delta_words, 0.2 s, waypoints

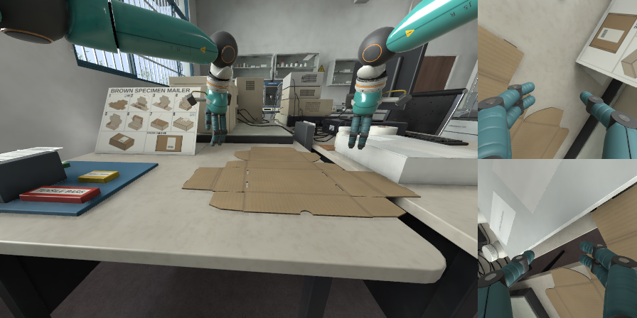R 370 87 493, 28 89 36, -52 46 -72, 70, tips 0 -44 146, 12 43 147, -12 43 147. L -88 85 526, -21 89 40, -41 -45 79, 70, tips 0 44 146, 12 -43 147, -12 -43 147. Base. Head 7 18. Camera 186, 0 31 95, 100 0 0

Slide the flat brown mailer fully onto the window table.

R left 6 down 27 near 5 tipaway 0 close 22t500511500i500488500m500488500 L down 26 near 1 tipaway 0 open 1t500500500i500500500m500500500 E500500
